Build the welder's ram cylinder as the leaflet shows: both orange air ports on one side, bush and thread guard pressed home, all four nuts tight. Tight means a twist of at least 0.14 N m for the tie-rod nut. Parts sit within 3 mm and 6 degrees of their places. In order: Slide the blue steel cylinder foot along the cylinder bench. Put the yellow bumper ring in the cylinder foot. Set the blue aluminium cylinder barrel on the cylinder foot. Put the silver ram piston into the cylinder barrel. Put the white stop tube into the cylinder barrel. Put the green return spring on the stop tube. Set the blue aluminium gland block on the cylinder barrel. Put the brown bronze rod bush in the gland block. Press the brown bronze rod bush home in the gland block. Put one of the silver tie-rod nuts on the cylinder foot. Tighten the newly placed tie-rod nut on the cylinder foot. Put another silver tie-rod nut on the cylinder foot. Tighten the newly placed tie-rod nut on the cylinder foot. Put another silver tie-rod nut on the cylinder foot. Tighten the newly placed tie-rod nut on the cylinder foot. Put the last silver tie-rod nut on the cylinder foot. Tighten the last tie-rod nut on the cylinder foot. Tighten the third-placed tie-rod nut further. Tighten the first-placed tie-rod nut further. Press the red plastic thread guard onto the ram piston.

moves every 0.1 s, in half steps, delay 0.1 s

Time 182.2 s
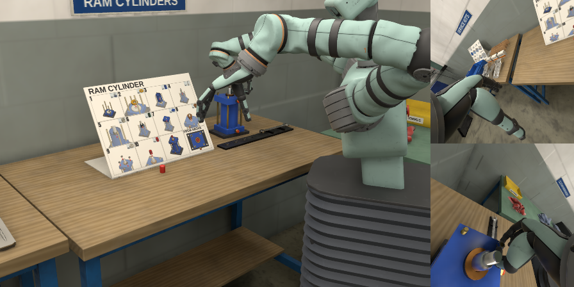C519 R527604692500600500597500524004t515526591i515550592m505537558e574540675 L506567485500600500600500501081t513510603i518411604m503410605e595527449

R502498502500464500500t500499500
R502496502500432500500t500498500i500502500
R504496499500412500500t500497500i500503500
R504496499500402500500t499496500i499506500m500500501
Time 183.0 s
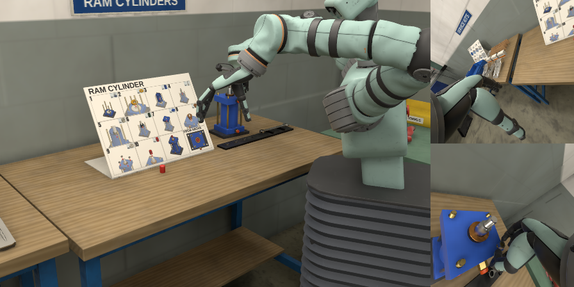C519 R527605693500600500518500598012t514522590i514557592m505537560e593532684 L506567484500600500600500500081t513510603i518411604m503410605e595527448

R502498502498400502500
R502496502498400502500m500500501
R502496502500406500500
R501498504500420502500
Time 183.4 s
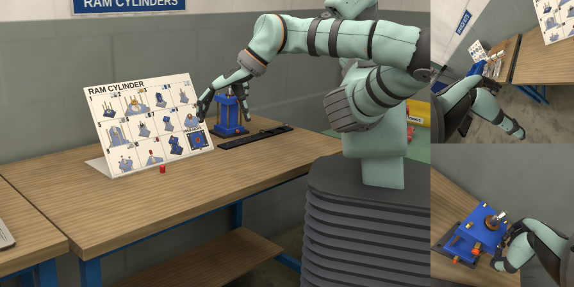C519 R527604693501600500444500583012t514522590i514557591m505537562e611536690 L506567485500600500600500500081t513510603i518411604m503410605e595527448

R501498504498454502500
hold
hold
R502496500
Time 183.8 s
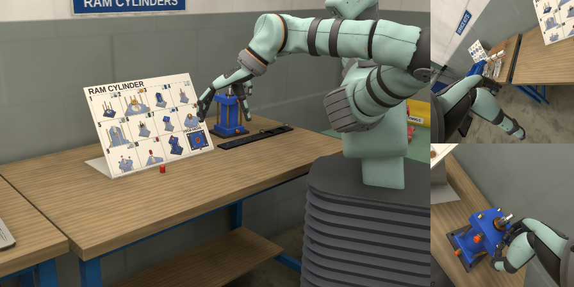C519 R527605693500600500422500563012t514522590i514557591m505537562e616538691 L506567485500600500600500501081t513510603i518411604m503410605e594527448

R502496500500500500500t500503500i500498500
R502496500500494500500t500505500i500496500
R502496500500492500500i500496500
R504498499i500496500
